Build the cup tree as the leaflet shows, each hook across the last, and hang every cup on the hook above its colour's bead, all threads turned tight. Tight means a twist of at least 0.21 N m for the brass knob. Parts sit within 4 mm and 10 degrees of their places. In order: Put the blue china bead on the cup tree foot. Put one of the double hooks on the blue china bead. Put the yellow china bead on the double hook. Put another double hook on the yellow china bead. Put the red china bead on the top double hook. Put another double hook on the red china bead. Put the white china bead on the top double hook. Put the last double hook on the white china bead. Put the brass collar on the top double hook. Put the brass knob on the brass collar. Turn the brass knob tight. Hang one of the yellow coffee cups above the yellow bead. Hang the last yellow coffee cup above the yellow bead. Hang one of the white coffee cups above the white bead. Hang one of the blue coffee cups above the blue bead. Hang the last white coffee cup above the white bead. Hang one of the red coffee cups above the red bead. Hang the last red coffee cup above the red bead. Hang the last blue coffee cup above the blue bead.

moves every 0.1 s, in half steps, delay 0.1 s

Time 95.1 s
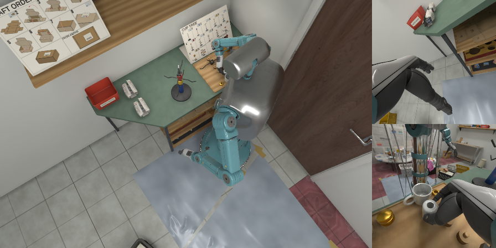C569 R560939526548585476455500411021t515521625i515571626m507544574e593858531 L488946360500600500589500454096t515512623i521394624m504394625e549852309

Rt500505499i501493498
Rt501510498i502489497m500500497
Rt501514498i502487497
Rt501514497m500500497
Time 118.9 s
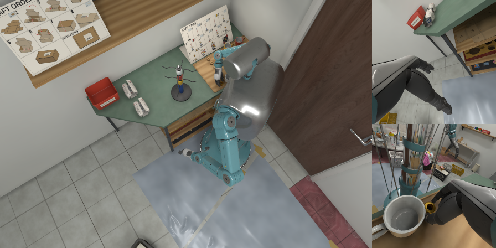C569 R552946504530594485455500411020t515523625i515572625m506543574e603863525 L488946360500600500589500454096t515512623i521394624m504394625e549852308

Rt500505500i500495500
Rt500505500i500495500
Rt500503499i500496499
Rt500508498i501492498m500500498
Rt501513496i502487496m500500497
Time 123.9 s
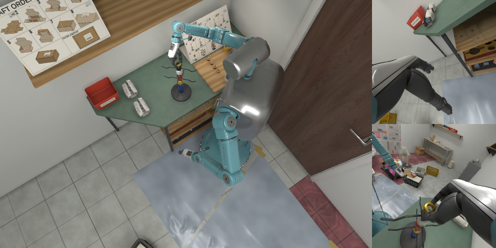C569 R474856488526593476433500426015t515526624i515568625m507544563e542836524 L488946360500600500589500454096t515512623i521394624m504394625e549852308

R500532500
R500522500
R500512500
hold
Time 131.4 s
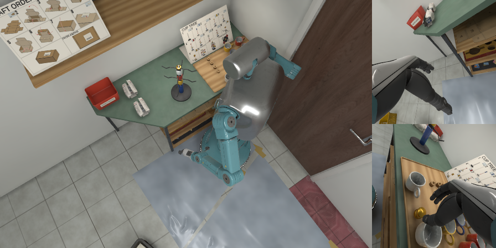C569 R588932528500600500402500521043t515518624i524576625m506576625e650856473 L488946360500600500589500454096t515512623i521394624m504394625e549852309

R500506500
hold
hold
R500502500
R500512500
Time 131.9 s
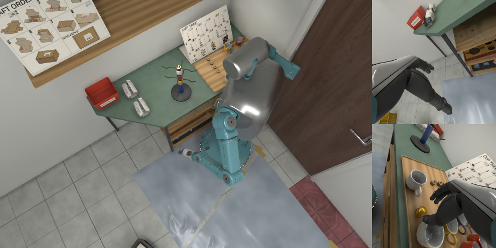C569 R588933528500600500402500521043t515518624i524576625m506576625e650856473 L488946360500600500589500454096t515512623i521394624m504394625e549852308

R500524500
R498536501
R498542501
R499538498
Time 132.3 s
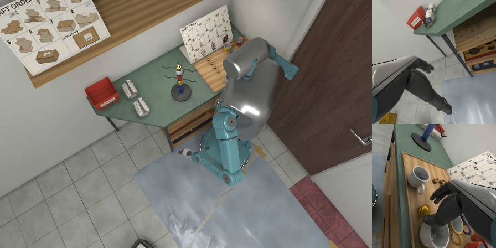C569 R588939528500600500402500521043t515518624i524576625m506576625e647859474 L488946360500600500589500454096t515512623i521394624m504394625e549852309

R500528500
hold
R500504500
hold
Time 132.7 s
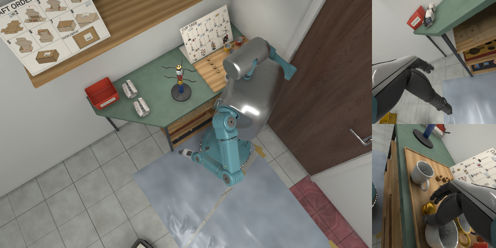C569 R588943528500600500402500521043t515518624i524576625m506576625e646860474 L488946360500600500589500454096t515512623i521394624m504394625e549852309

Rt500505500i500495500m500495500
R500500500
Rt500505500i500495500m500495500
Rt500504500i500495500m500495500
Rt500504500i500495500m500495500
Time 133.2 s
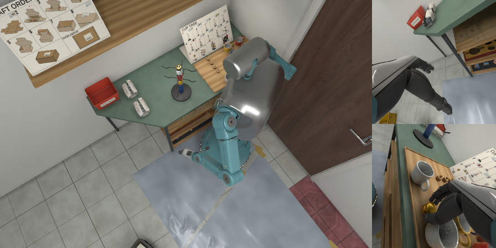C569 R588943528500600500402500521032t515523625i524570625m506570625e646860474 L488946360500600500589500454096t515512623i521394624m504394625e549852309

Rt500504500i500495500m500495500
Rt499500500i500495500m500495500
Rt500501500i500499500m500499500
Rt500508498i500498499m500498499
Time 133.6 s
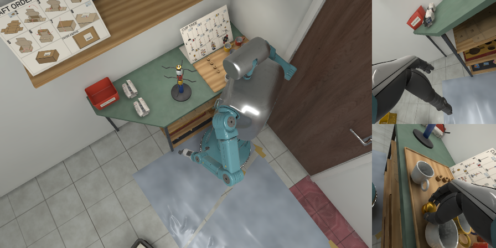C569 R588943528500600500402500521028t515523625i524566626m506565626e646860474 L488946360500600500589500454096t515512623i521394624m504394625e549852309

Rt501515497i499496499m500496498
Rt502518495i499493498m500493497
Ri499492498
Ri499491498m500492497
hold
Rt501516496
hold
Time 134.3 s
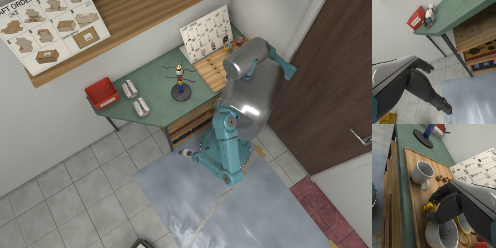C569 R588943528500600500402500521025t515526624i524566626m507566625e646860474 L488946360500600500589500454096t515512623i521394624m504394625e549852309

hold
R500484500
R500466500
R498446501496498498500
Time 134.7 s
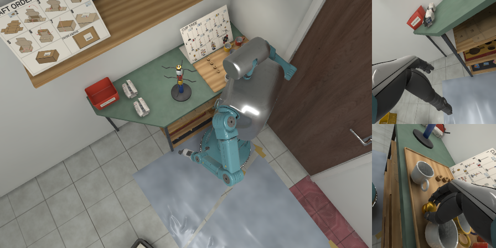C569 R588941528500600500402500521025t515526624i524566626m507566625e647859474 L488946360500600500589500454096t515512623i521394624m504394625e549852309

R496434501492496498500
R482418502483494497500e518476534
R467408505476490497500
R453404505473488496500
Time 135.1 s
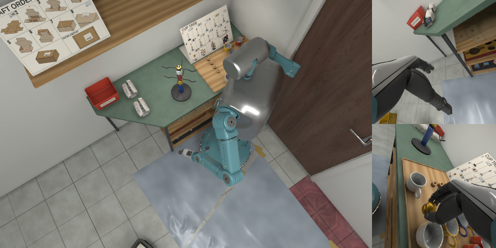C569 R585926528502600492402503517025t515526624i524566626m507566625e651854481 L488946360500600500589500454096t515512623i521394624m504394625e549852309

R445408504473488496500
R437410499475490495500
R433412497475490495500
R431414494476492497500
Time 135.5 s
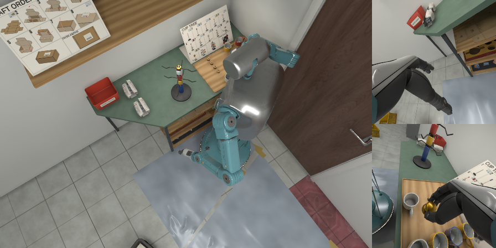C569 R573907527507596474401509508025t515526624i524566626m507566625e649851499 L488946360500600500589500454096t515512623i521394624m504394625e549852309

R428418493479492497500
R425422488482492498500
R421424483482492498500t503516496
R418430478484494498500
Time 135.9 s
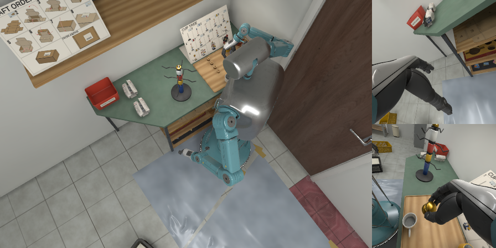C569 R558889524511591461401512500025t515526624i524566626m507566625e639849517 L488946360500600500589500454096t515512623i521394624m504394625e549852309

R417434477489496498500
R414436473493498500500
R414438469496500501500
R412442463
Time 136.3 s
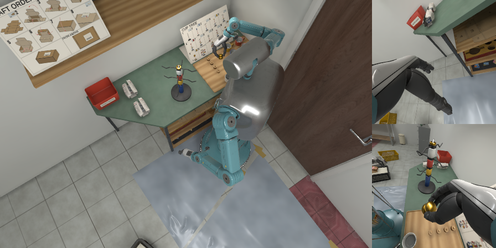C569 R541876519514588455401514496025t516526624i524566626m507565625e625843533 L488946360500600500589500454096t515512623i521394624m504394625e549852309

R409444462502502503500e414490548
R409446462508504504500e401510533
R409446458509506503500e388522520
R408446456512506504500
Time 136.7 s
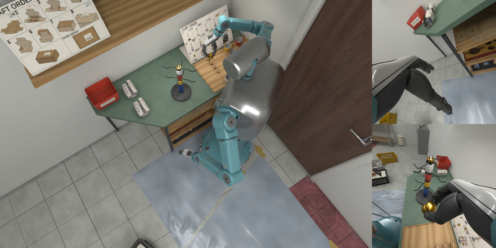C569 R523864511513589457401514498025t516526624i524566626m507565625e605843541 L488946360500600500589500454096t515512623i521394624m504394625e549852309

R408448456515506504500
R409448455516508506500
R409448455518508505500
R409450455521508505500
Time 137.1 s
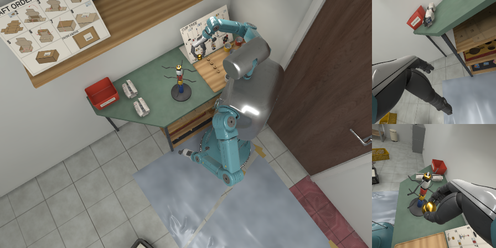C569 R504854502509594467401511505025t516526624i524566626m507565625e577844540 L488946360500600500589500454096t515512623i521394624m504394625e549852309

R408454453523510506500
R409460450526512507500
R412470451528512505500
R427488460526510507500
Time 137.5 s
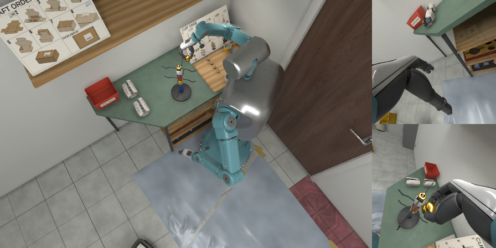C569 R484845493504598483401507514025t516526624i524566626m507565625e552837532 L488946360500600500589500454096t515512623i521394624m504394625e549852309

R447506471523510506500
R470518484518508505500
R487522492512506504500
R498516497
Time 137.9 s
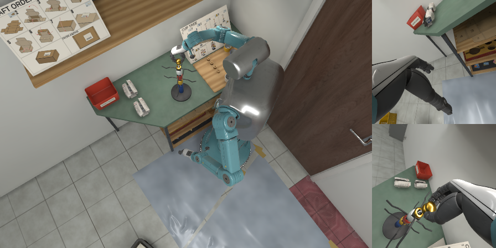C569 R474847488501600498402501521025t516526624i524566626m507565625e544836527 L488946360500600500589500454096t515512623i521394624m504394625e549852309

hold
hold
hold
R500502500t500516496i499491497
R500506500
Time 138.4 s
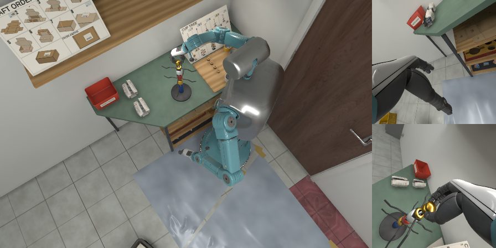C569 R474848487500600500402500521025t516526624i524566626m507565625e544836527 L488946360500600500589500454096t515512623i521394624m504394625e549852309

R501510502499498503500
R501512502
R501512502499500503500
R502512499498500501500
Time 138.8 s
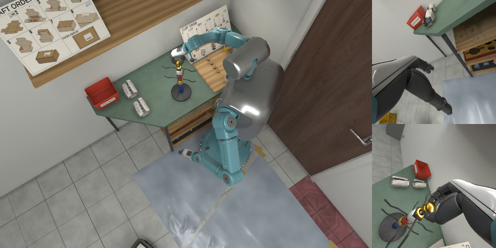C569 R474851488499600499402499521025t515526624i524566625m507565625e546838527 L488946360500600500589500454096t515512623i521394624m504394625e549852309

R500512500
R500510500
R500510500
R500510500
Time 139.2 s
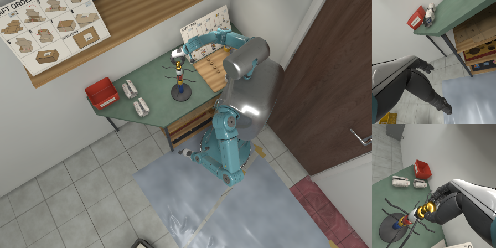C569 R474853488498600498402499521025t515526624i524566625m507565625e547840527 L488946360500600500589500454096t515512623i521394624m504394625e549852309

R500512500
hold
Rt503516496
hold
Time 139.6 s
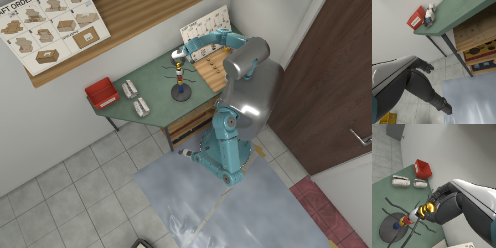C569 R474855488498600499402499521025t516526624i524566625m507565625e547840527 L488946360500600500589500454096t515512623i521394624m504394625e549852309

hold
R501502502500536500500
R500504500500564500500t502512497i499494498m499494498
R500502500502552499500t500504499i499498499m500498499
R500500500502514496500t499500500i500501500m500501500
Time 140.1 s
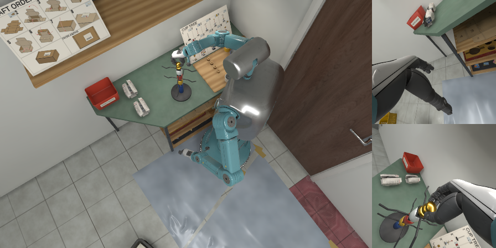C569 R474855488498600499412499548025t516525624i524566625m506565625e543841522 L488946360500600500589500454096t515512623i521394624m504394625e549852309

R500500500502458496500t500499500i500501500m500502500
R500500500502412499500t500498500i500502500m500502500
R502500499500388500500t500498500i500502500m500502500
R502498499498384501500t500495500i500505500m500506500
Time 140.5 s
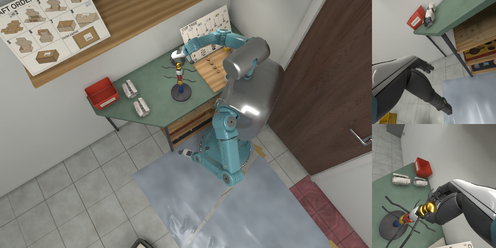C569 R475855488501600501400501500030t515523624i524569625m506568625e549839529 L488946360500600500589500454096t515512623i521394624m504394625e549852309

R500498500498382501500t500497500i500505500
R498498501498382501500m500504500
R498498501498384501500i499501500
R497498499498384501500
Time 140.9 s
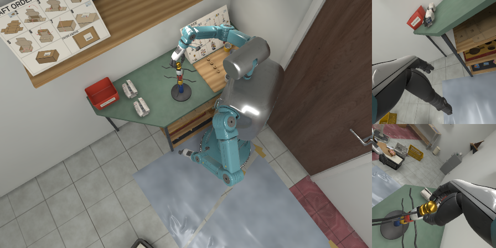C569 R475855488501600500433501426038t515520624i524574625m506573625e549836531 L489946360500600500589500454096t515512623i521394624m504394625e549852309

R499498498500384500500
R499500498500382500500t500503500i500498500m500497500
R501500497500382500500t500505500i500496500m500495500e425442439
R502500499500392500500t500505500m500495500e432426442
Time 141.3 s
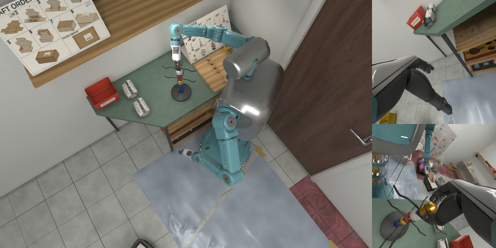C569 R475855487500600500511500401034t515522624i524572625m506571625e534826521 L488946360500600500589500454096t515512623i521394624m504394625e549852309

R499498503501432502500t500505500i500496500m500495500
R499498503501474502500t500499500i500496500m500495500
Ri500496500m500499500
R499500503500500500500i500496500m500501500
